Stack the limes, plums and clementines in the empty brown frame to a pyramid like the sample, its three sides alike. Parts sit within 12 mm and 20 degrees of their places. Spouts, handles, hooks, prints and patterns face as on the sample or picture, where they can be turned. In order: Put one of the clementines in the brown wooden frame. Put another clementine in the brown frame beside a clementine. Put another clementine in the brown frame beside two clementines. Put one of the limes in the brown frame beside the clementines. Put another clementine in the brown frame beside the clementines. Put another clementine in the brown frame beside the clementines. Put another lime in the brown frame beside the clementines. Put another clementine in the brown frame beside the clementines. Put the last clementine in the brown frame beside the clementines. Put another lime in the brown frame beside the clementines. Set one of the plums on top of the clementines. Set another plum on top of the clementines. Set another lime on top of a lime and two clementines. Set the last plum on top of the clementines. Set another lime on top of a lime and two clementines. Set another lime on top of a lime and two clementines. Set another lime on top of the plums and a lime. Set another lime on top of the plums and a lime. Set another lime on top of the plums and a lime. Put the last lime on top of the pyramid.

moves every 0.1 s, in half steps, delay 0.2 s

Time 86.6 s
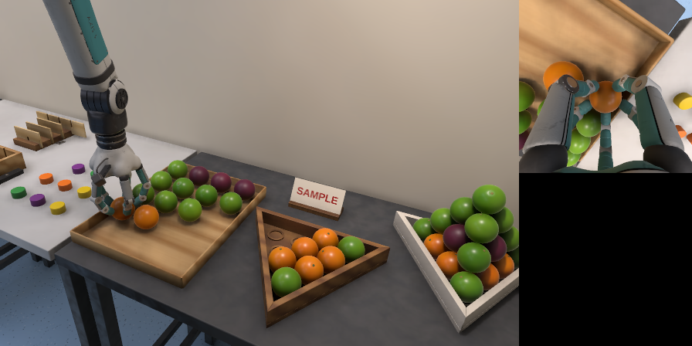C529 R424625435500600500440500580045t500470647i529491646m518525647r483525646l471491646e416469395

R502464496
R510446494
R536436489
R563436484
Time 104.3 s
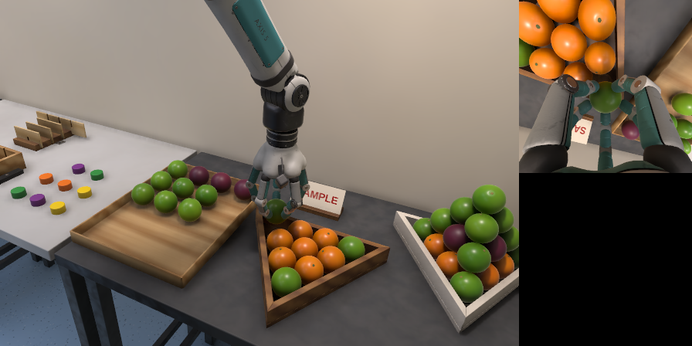C529 R512614421500600500443499582045t500470646i528491646m518525646r482525646l470491646e460477373

R498532498
R498536498
R500526498500500498500t500508497i489504496m494490496r507491496l512503496
R500516496t500503499i496502499m498497499r502497499l504501499
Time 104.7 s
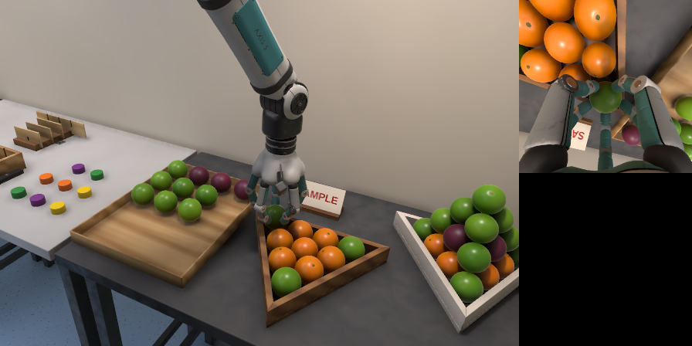C529 R511619421499600500443500582045t500470646i528491646m518525646r482525646l470491646e461481375

R498510496t500500499i501500500m500501500r500501500l500500499
Rt500499500m501501500l500500499
Rr500501500l500500499
R498500498t500499500i501500500m501501500l499500500
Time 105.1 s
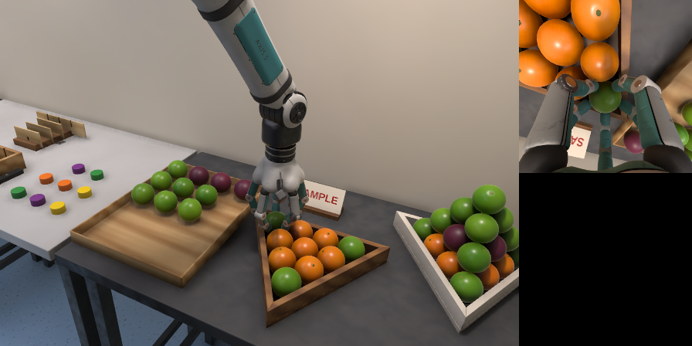C529 R512622421500600500443500582048t500468646i529490647m519526646r480526647l468490646e461483375

Rt500498500i503499500m502502500r499502500l498500500
Rm501501500l499500500
Rt500498500r499501500
hold
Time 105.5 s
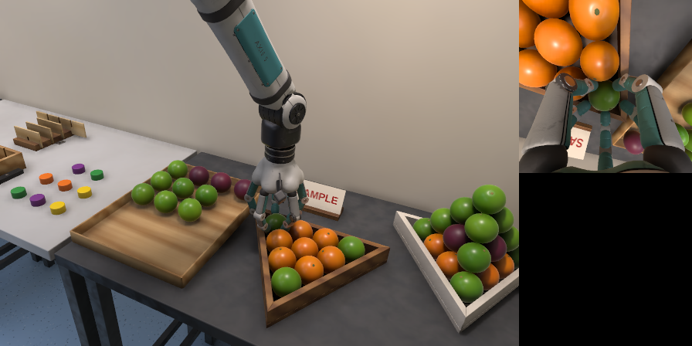C529 R512622421500600500443500582052t500467647i531489647m520528646r480528647l467490646e461483375

hold
hold
R500486496
R498474500500498500500t500499500m501501500r500501500l499500500
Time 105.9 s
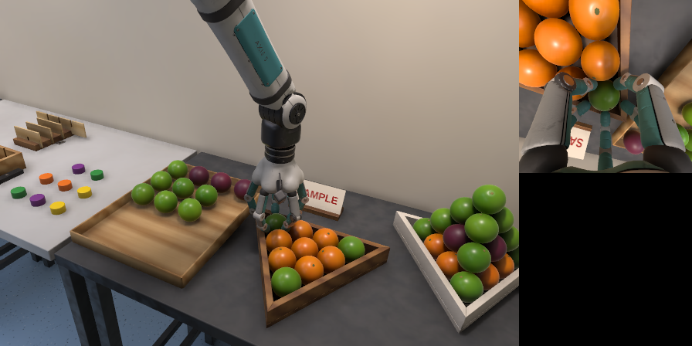C529 R512622421500600500443500582052t500466646i532489647m520528646r480528647l467490646e461483375

R491458514500494500500t500498500i502499500r499501500l499499500
R481452533500490500500m501502500
R472456557500484500500i502500500r499501500l499499500
R463470577500478500500t500499500
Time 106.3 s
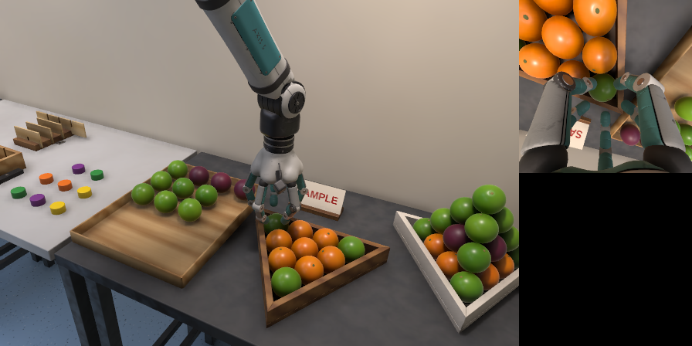C529 R510615424500600500439500580055t500464647i533489647m521529646r479529647l466489646e458478376

R457482588500476500500
R455492590500476500500
R457498588500476502500
R459506582502476502500
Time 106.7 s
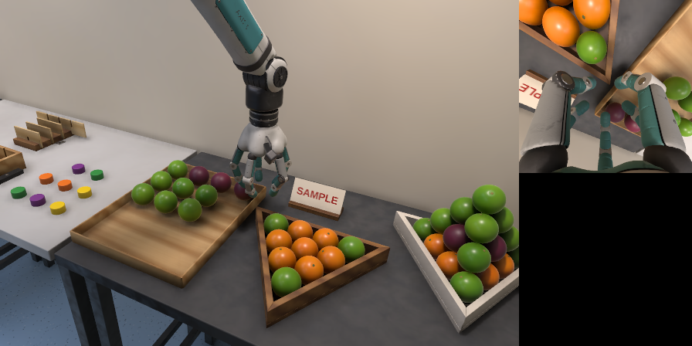C529 R501611442501600500427501568057t500463647i534489647m521530646r478529647l465489646e452481383

R466514565502480500500
R476520545502486500500
R487520525502492500500
R496514508
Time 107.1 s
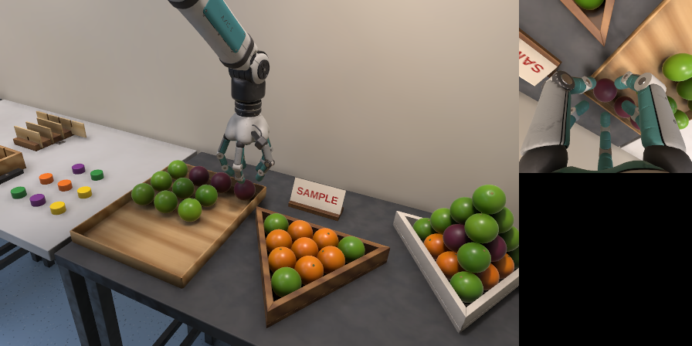C529 R494614457500600500418500557057t500463647i534489647m521530646r478529647l465489646e447490390

R498506500
R500500498
R500498498500500500500
hold
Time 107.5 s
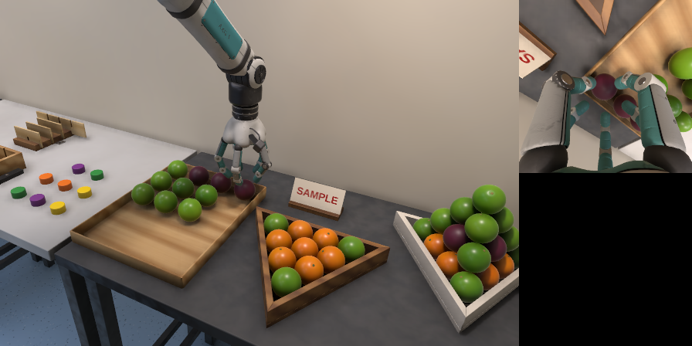C529 R493616459500600500417500556057t500463647i534489647m521530646r478529647l465489646e447492390

hold
R500516498
R502532498
R502536498
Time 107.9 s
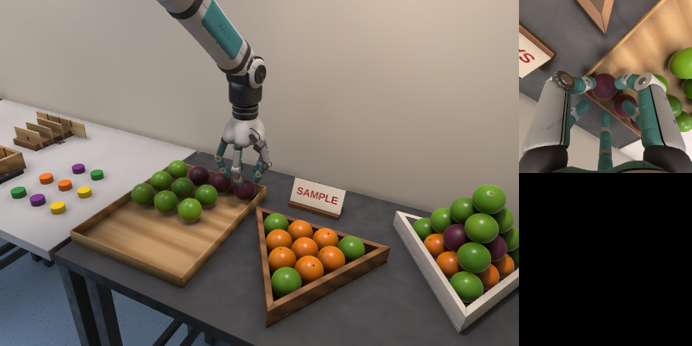C529 R493617459500600500417500556057t500463647i534489647m521530646r478529647l465489646e447494391

R502528498t500502500i498501500m499499500r502498500l501500500
R500520498t500505500i495502500m497496500r504495500l504501500
R500514496t500508500i492503500m495493500r505493500l508503500
Rt500510500i490503500m494491500r506492500l510503500
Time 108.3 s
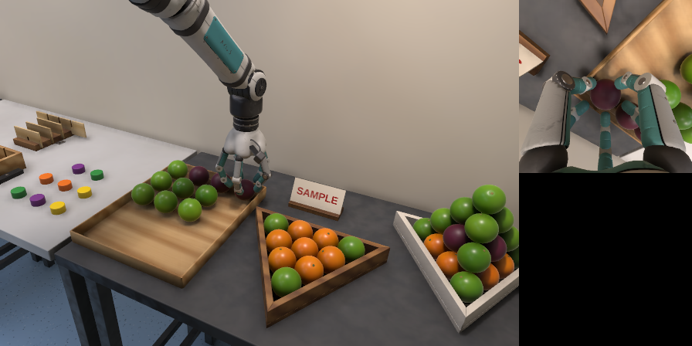C529 R494625459500600500417500556053t500466647i533490647m520528646r480527647l467489646e448500391

Rt500501500i498500499m499498500r501498499l505502500
Rt500504497i493502496m496495497r505493496l505502497
Rt500508496i487504494m493490494r509488493l511503494
Rt500512495i483505493m490487493r511485492l514504493
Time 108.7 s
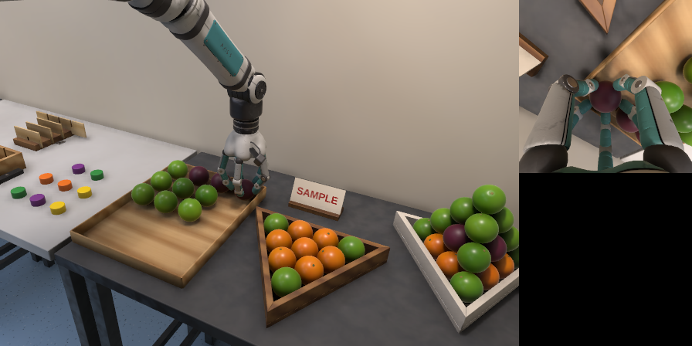C529 R494625459500600500417500556047t500468647i531491647m519526647r482526647l470490647e448500391

Rm491487493r510486493
Rl513505494
Rt500510496m492488494
hold
hold
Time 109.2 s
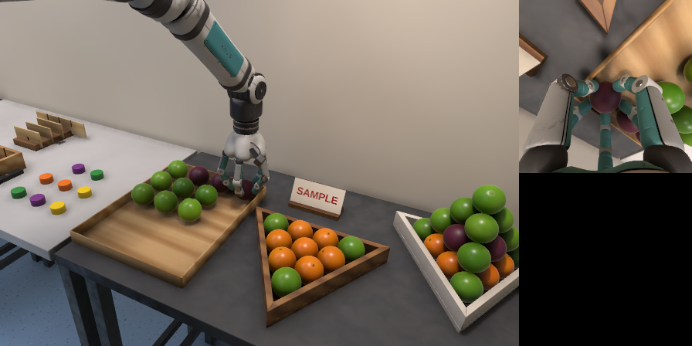C529 R494625459500600500417500556044t500470646i530491647m517525646r482524647l471490646e448501391

R500492496
R500484494
R504468490
R509452480
R519442459
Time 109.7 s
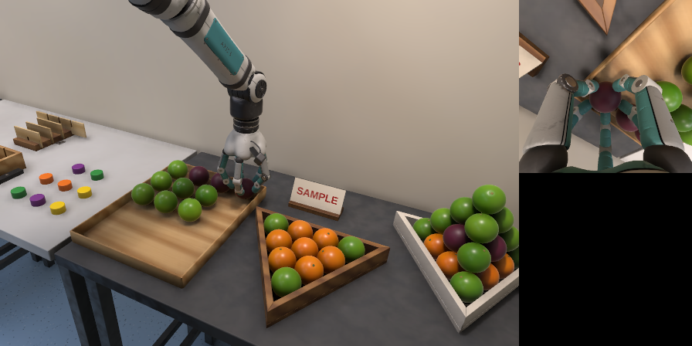C529 R494622458500600500417500556044t500470646i530491647m517525646r483524646l471490646e448497391

R530438439
R541444420
R547456412
R549466408
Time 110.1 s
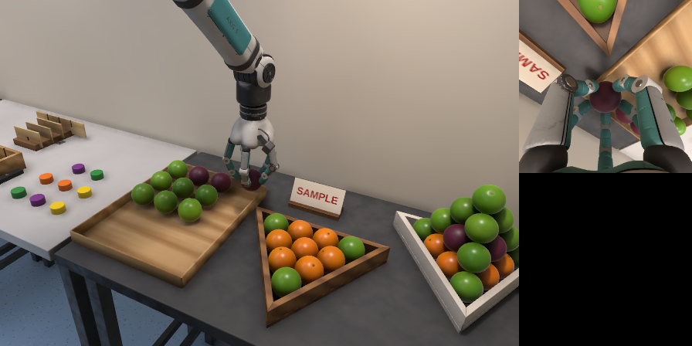C529 R500610447500600501417500556044t500470646i530491647m517525646r483524646l471490646e451483385

R549472406
R548478404
R550482404
R550484404
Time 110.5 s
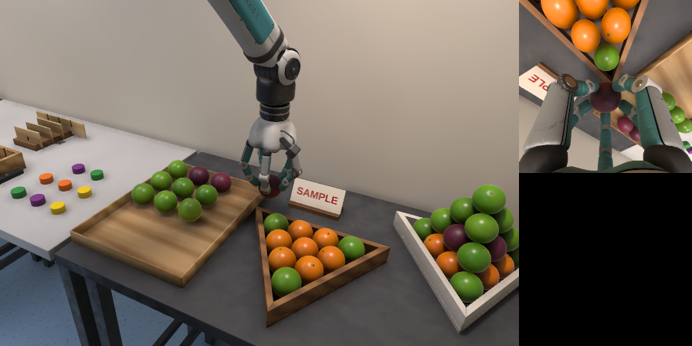C529 R511605428500600501417500556044t500470646i529491647m517525646r483524646l471490646e457473375

R550486404m493488494r509488494l514504494
R548490404
R549494406
R541502420
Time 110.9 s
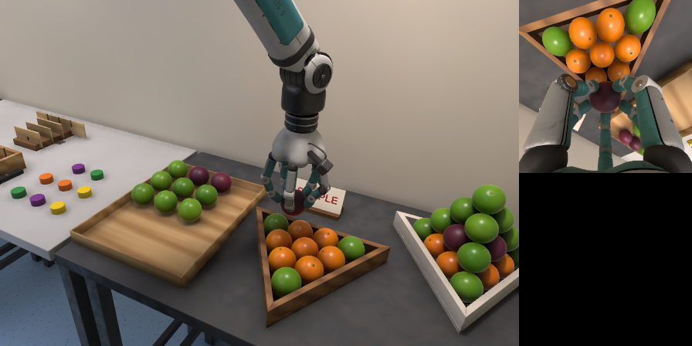C529 R522602408500600501417500556044t500470646i530491647m518525646r483524646l471490646e462469364

R532508441
R517512465
R507512482
R500508494
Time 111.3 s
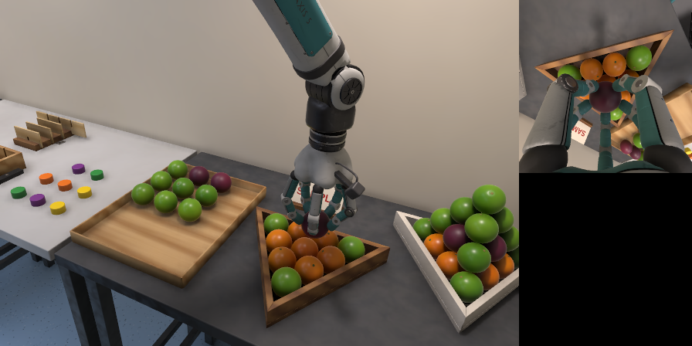C529 R529604395500600501417500556044t500469646i530491647m518525646r483524646l471490646e467469358

hold
hold
hold
hold
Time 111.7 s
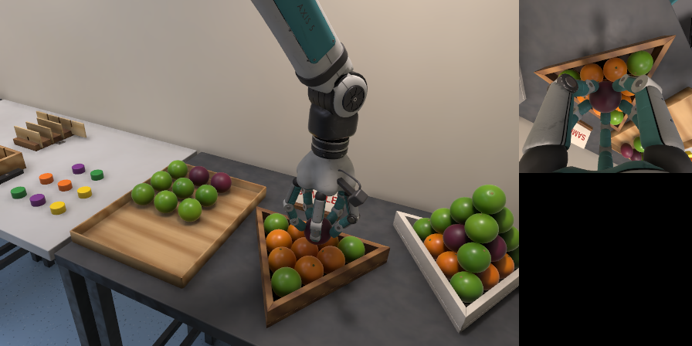C529 R530605394500600500417500556044t500469646i530491647m518525646r483524646l471490646e467470358

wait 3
R498514498
R498528498
R498530498
R500524498t500508497i488504495m495490496r506491496l511503496
R500514498t500503499i496501499m498497499r502497499l504501499
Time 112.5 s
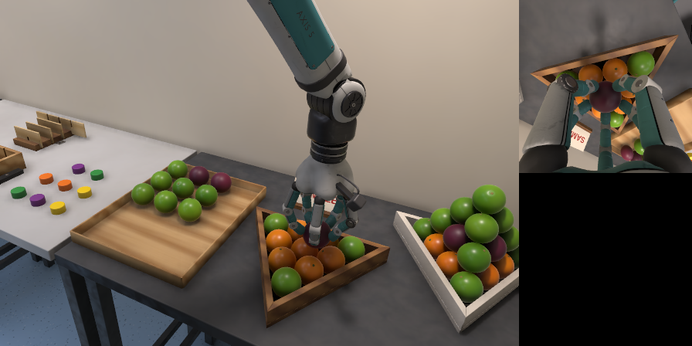C529 R529609394500600500417500556044t500469646i530491647m518525646r483524646l471490646e469473359

R498508498t500499500i501500500m500501500r500501500l499500500
hold
Rt500499500m500500499r500500499
Ri501500500m501500500r500500499l499500500
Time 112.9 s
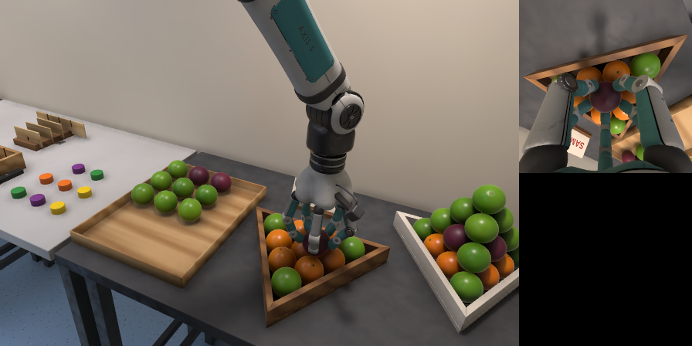C529 R530613394500600500417500556047t500468647i531490647m518526647r482525647l469490647e469475359

Rt500498500i502499500m502502500r499501500l498499500
hold
Rm501501500r499501500
hold
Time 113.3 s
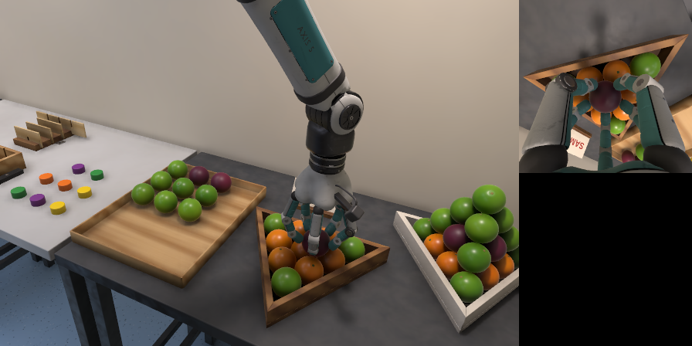C529 R529613394500600500417500556050t500466647i532490647m520527646r481526647l468489647e469475359

Rl501500500
R500494498
R498484500
R494470506t500499500i502500500m501501500r499501500l499500500
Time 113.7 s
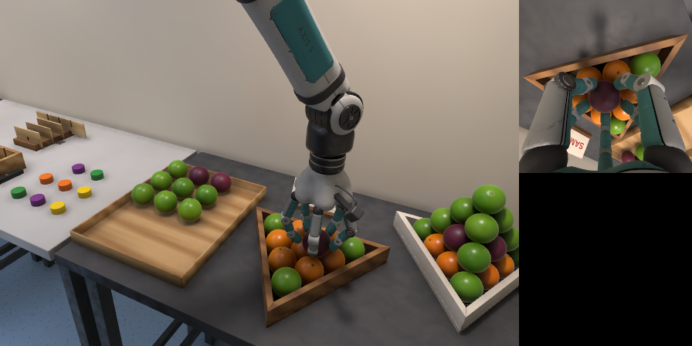C529 R529613394500600500417500556052t500465647i533489647m520528646r480527647l467489647e469475359

R483452521500498500500
R469444539500496500500r498502500l498500500
R454454560500494500500t500499500m500501500r499502500
R445470574500492500500m500501500
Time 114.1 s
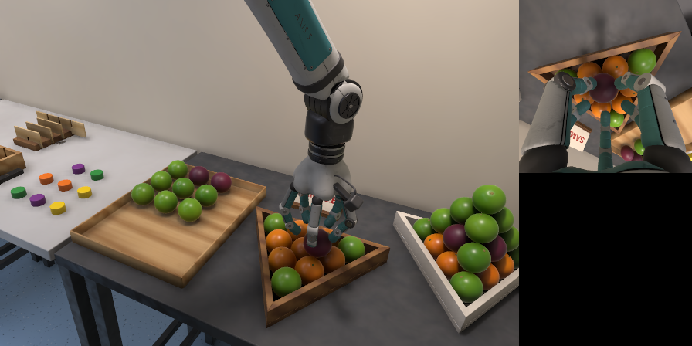C529 R527605397500600500416500555054t500464647i535489647m521528646r480528647l467489647e465469360

R441484582500490500500
R439496584500490500500
R439504584500492500500
R439510582500492502500
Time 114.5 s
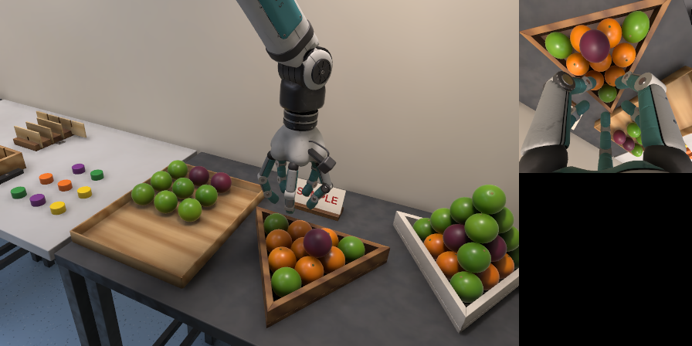C529 R516600414501600500413501549056t500464647i535489647m521529647r479529647l466489647e457466368

R439514582500492502500
R441516582502490500500
R441516582502490500500
R441518580502492500500
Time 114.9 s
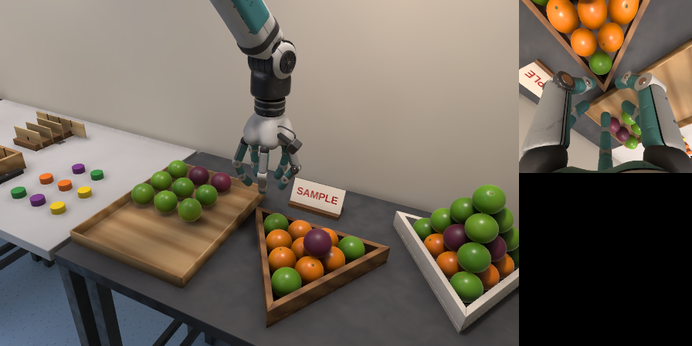C529 R502603432500600499410500544056t500464647i535489647m521529647r479529647l466489647e451471378

R439520580502492500500
R441522580502492500500
R443526578500492500500
R447528572500492500500
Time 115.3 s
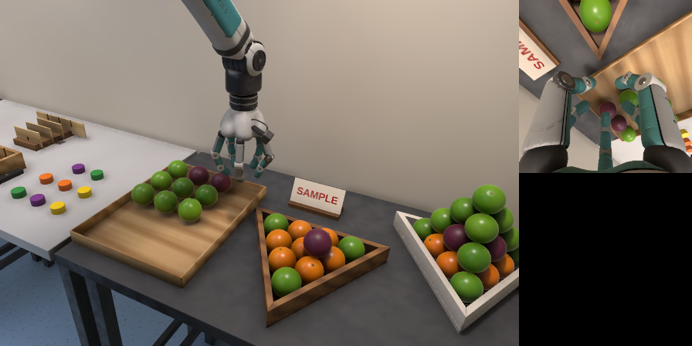C529 R489607450500600500407500538056t500464647i535489647m521529647r479529647l466489647e444478388

R456528558502494500500
R469526539502496500500
R483520521
R492514508
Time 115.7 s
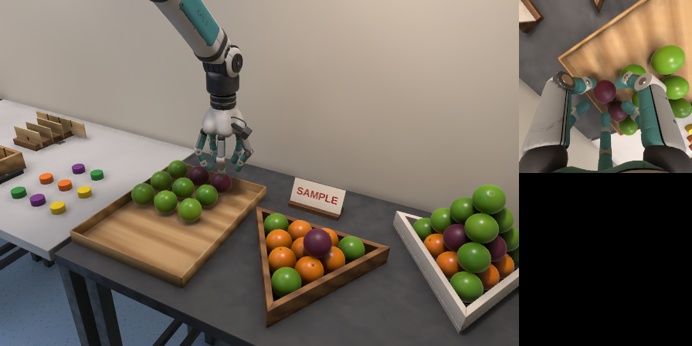C529 R479614464501600500406501533056t500464647i535489647m521529647r479529647l466489647e440489394

hold
R500500496
hold
hold
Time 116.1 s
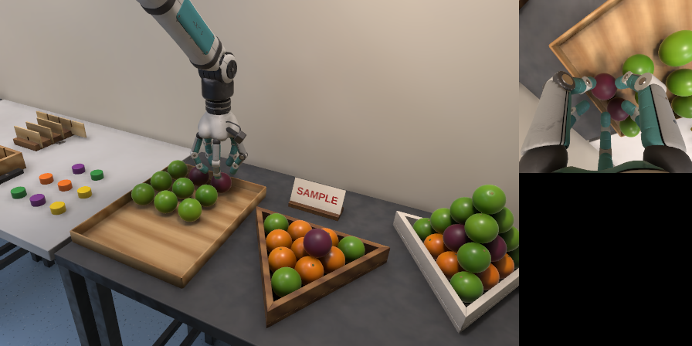C529 R477617467500600500406501533056t500464647i535489647m521529647r479529647l466489647e439491395

hold
R500498496500498500500
hold
R500496496
hold
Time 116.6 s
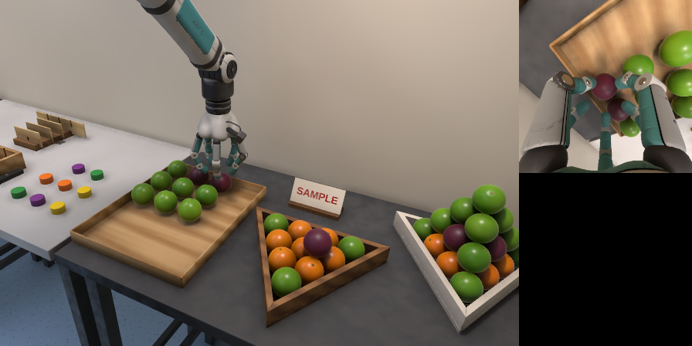C529 R477617467500600500405501532056t500464647i535489647m521529647r479529647l466489647e439491395

hold
R500498496
hold
R502510498
R504526500
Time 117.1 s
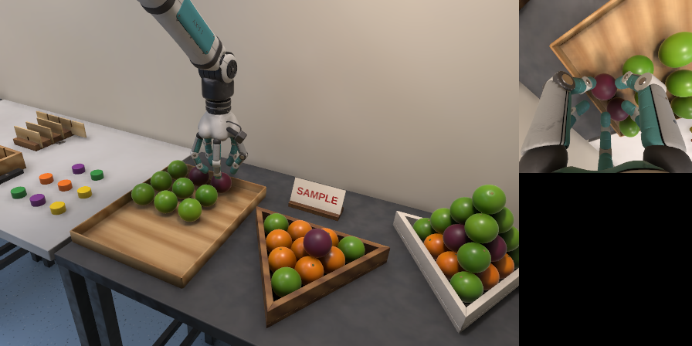C529 R477616466500600500405501532056t500464647i535489647m521529647r479529647l466489647e439491395

R502536500
R500532498t500501500i498500500m500499500r500499500l501500500
R500522498t500505500i495501500m498497500r503496500l504501500
R500514498t500508500i492502500m496494500r505494500l507502500
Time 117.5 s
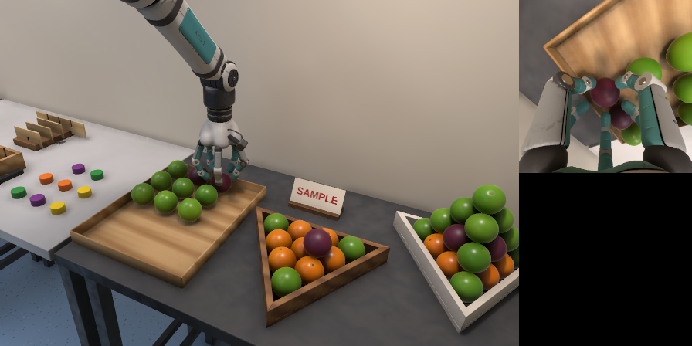C529 R478623467500600499405500532056t500464647i535489647m521529647r479529647l466489647e440497396

R500506496t500510500i490503500m494492500r506492500l509503500
Rt500500499i498501500m493491500r501499500l508503500
Rt500504498i494502497m497496498r503495497l505501498
Rt500509496i488504494m494492494r507489494l510503494
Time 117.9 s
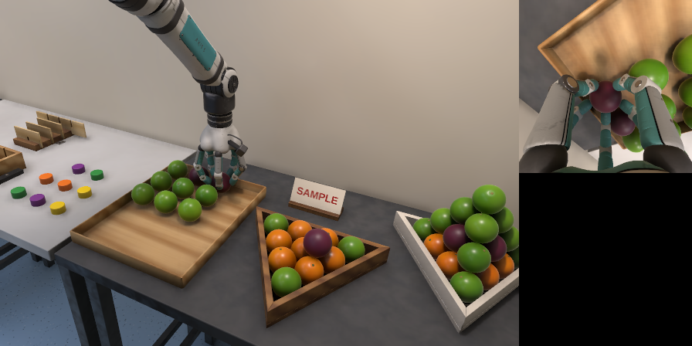C529 R478625467501600500405501532047t500469648i530490648m518525648r481526648l470490648e440499396

Rt500513495i483505492m492488492r510486492l515505492
hold
hold
Rr509487494
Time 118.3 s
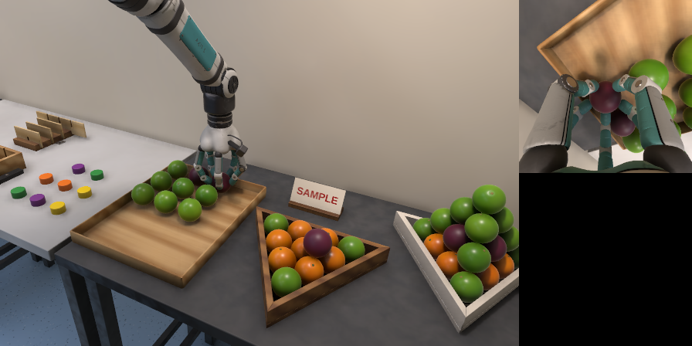C529 R478625467501600500405501532044t500470647i529491647m517524646r482525646l471490646e440499396

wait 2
R498492498
R500484496
R506466492502502502500
R513452479502506502500
R531444461500510500500
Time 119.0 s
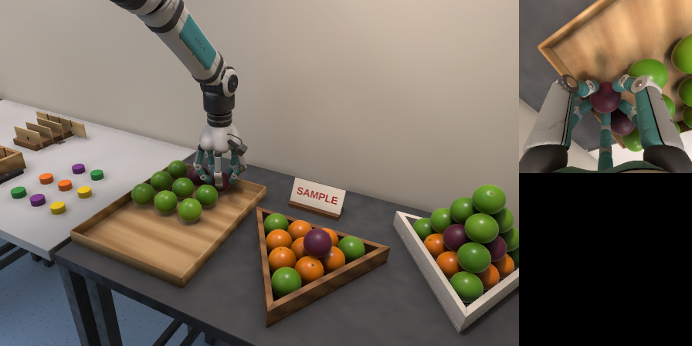C529 R478623467500600500405500532044t500471646i529491647m517524646r482525646l471490646e440496395

R548446440500514500500
R561454426500518500500
R565462418500520500500
R567468415500520500500
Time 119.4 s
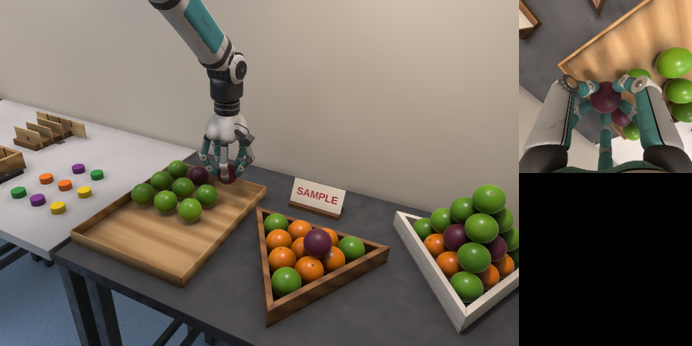C529 R486613458500600501408500540044t500471646i529491647m517524646r482525646l471490646e445483389

R569472417498520500500
R569476415498520500500
R569478415500522500500
R569480413500522500500
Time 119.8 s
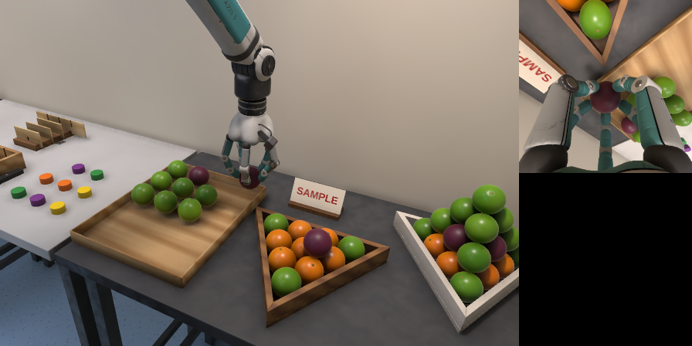C529 R501607440500600500415500553044t500471646i529491647m517524646r482525646l471490646e452476380

R569482413500522500500
R569486415500520500500
R567490417498520500500
R557500428498518500500
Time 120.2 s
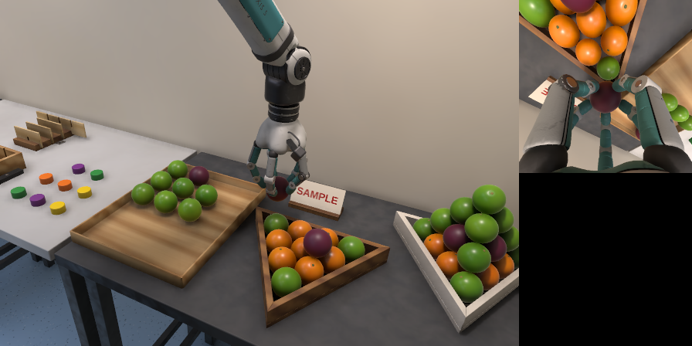C529 R516603423500600501425499567044t500471646i529491647m517524646r482525646l471490646e460472370

R544508444500514500500
R527512465500508498500i483504493m493488494r507487494l515505493
R511510484
R502506494
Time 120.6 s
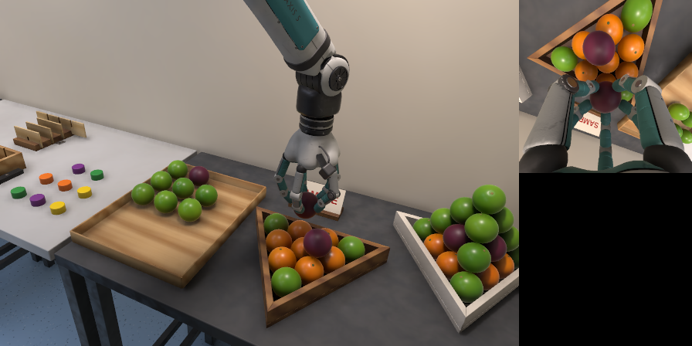C529 R528604409499600500434499575044t500471646i529491647m517524646r482525646l471490646e465474365

R500500498500500500500
hold
hold
hold
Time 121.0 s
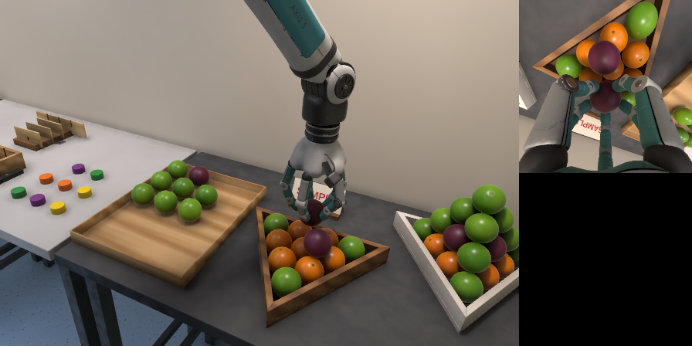C529 R529605408500600500434500575044t500471646i529491647m517524646r482525646l471490646e466475365

R498498498
hold
R498498498
R498498498
hold
R498498498
hold
R500506498
R500520498
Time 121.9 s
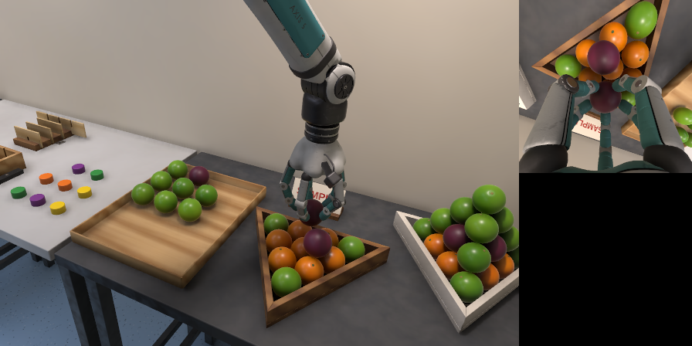C529 R528606408500600500434500575044t500471646i529491647m517524646r482525646l471490646e465475365

R500528498
R500526498
R498520498t500505498i491502497m497494498r504493498l508503497
R498510498t500499500i499500500m500499500r500499500l501500500
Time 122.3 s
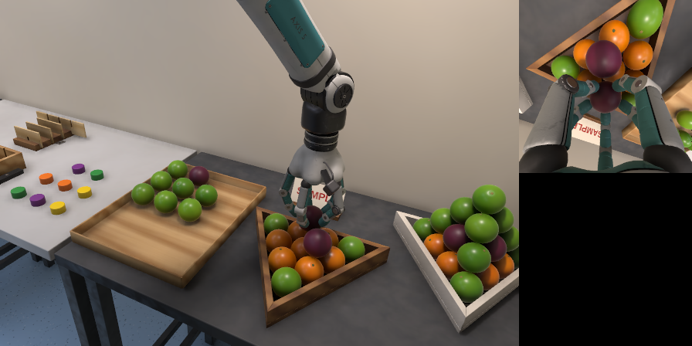C529 R528611408500600500434500575044t500471646i529491647m517524646r482525646l471490646e467479366

R498504498i501500500m500501500r500501500l499500500
Rm500501500
Rt500500499i500500499m500501499r499501499l499500499
Rt500499500i501500500m501501500
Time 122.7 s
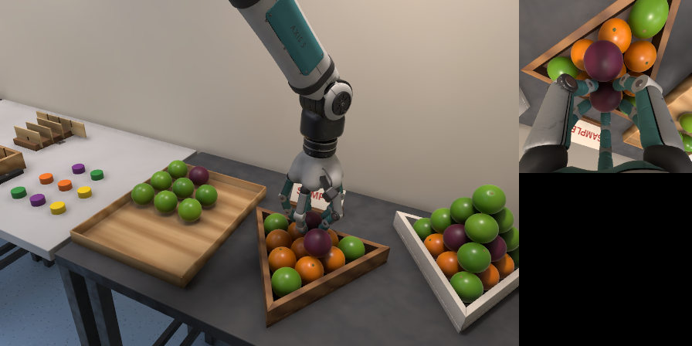C529 R528613408500600500434500575047t500468647i531490647m518526647r482526647l469490647e467480366

Rt500497500i503499500m502502500r498502500l497499500
R500492498
R500478498m501501500r499501500l499500500
R488462504500498500500t500498500i502499500m501501500r499501500l498500500
R471450517500494500500m501501500r499501500
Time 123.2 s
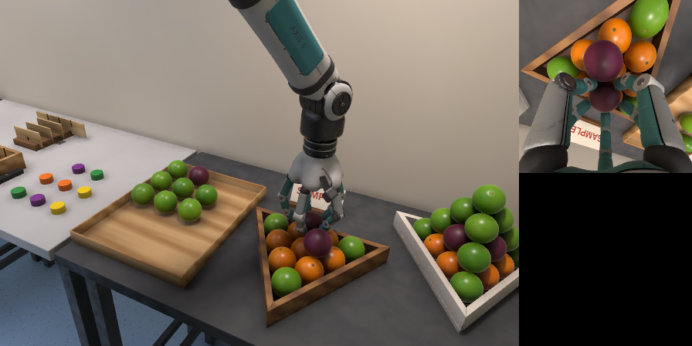C529 R528612408500600500434500575053t500465647i533489647m520528646r480528646l467489646e467479366

R447452536500486500500m501502500
R426468553500480500500r499501500
R414488563500476500500
R410500565500476500500
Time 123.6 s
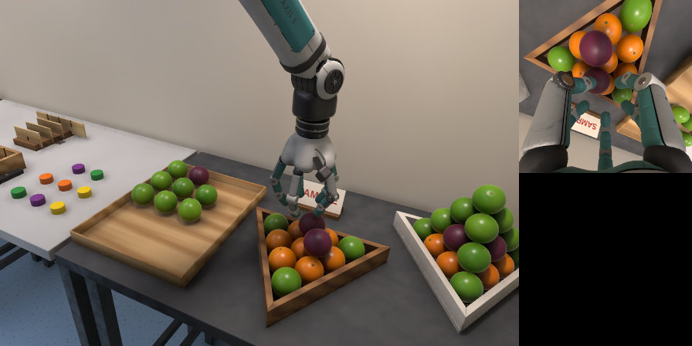C529 R520603414500600500429500570056t500464647i535488647m521529646r479529646l466489646e460470368

R410508563500476500500
R410514561500476502500
R412518561500476502500
R412520563502476500500
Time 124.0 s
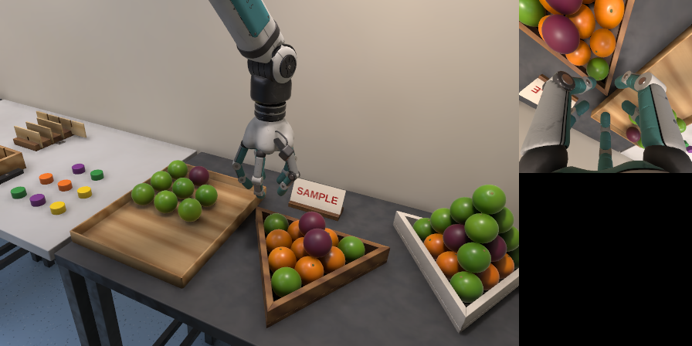C529 R501603428501600500417501557057t500464647i535488647m521530647r478529646l465489646e451468377

R412522563502476500500
R412526559500476502500
R424530553500480502500
R438530542502484500500
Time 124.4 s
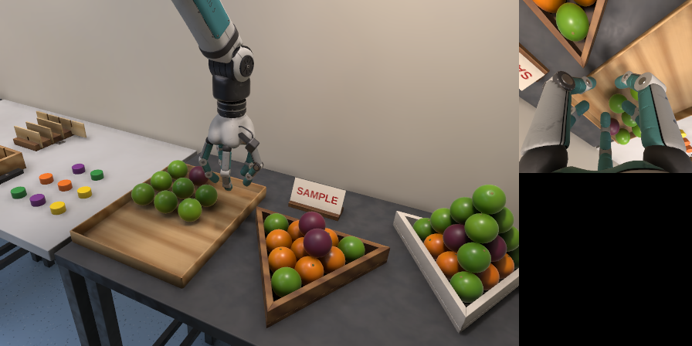C529 R482609442500600500409500541057t500464647i535488647m521530647r478529646l465489646e442471386

R459528528502488500500
R478522513
R492514504
hold
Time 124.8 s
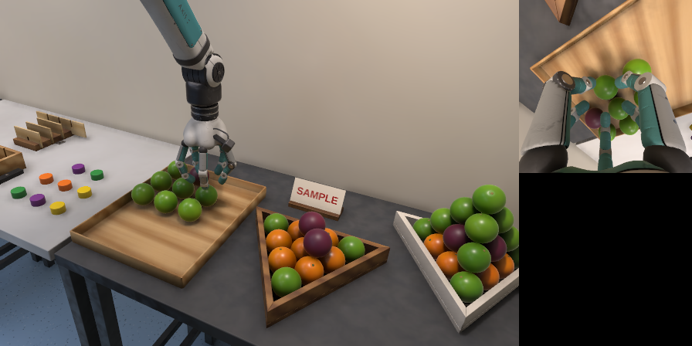C529 R470615450500600499405500530057t500464647i535488647m521530647r478529646l465489646e438477391

hold
hold
hold
hold
R502496496
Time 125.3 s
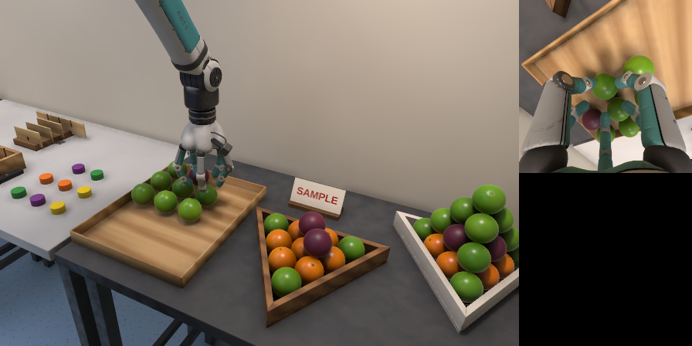C529 R470617451500600500405500531057t500464647i535488647m521530647r478529646l465489646e438477391

hold
hold
R500498496500498500500
hold
R500500496
